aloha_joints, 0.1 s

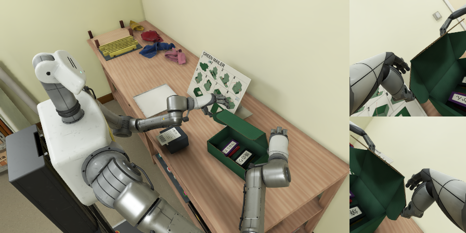R joints 27 59 -42 106 38 -9 24, 703 -242 189, 51 40 -76, 60 47 65, 65, tips 12 11 134, 25 92 136, 7 92 135, -12 93 131. L joints 19 19 -36 114 -10 -47 36, 659 55 189, 59 -24 -77, -71 29 -64, 65, tips 12 -11 134, 25 -92 136, 6 -92 135, -11 -93 132. Torso joints 797. Base. Camera 92 -659 1016, 30 67 -68, 85 -51 -13
[0.329, 0.326, -0.620, 1.988, -0.181, -0.819, 0.628, 0.63, 0.012, -0.011, 0.134, 0.025, -0.092, 0.136, 0.006, -0.092, 0.135, -0.011, -0.093, 0.132, 0.467, 1.022, -0.728, 1.844, 0.656, -0.161, 0.416, 0.62, 0.012, 0.011, 0.134, 0.025, 0.092, 0.136, 0.007, 0.092, 0.135, -0.012, 0.093, 0.131, 0.797, 0.000, 0.000, 0.000]

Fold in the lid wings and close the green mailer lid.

[0.326, 0.328, -0.618, 1.988, -0.145, -0.790, 0.638, 0.61, 0.013, -0.013, 0.134, 0.025, -0.092, 0.136, 0.006, -0.092, 0.135, -0.011, -0.093, 0.132, 0.479, 1.037, -0.755, 1.849, 0.700, -0.130, 0.432, 0.60, 0.013, 0.014, 0.134, 0.025, 0.092, 0.136, 0.007, 0.093, 0.135, -0.012, 0.093, 0.131, 0.797, 0.000, 0.000, 0.000]
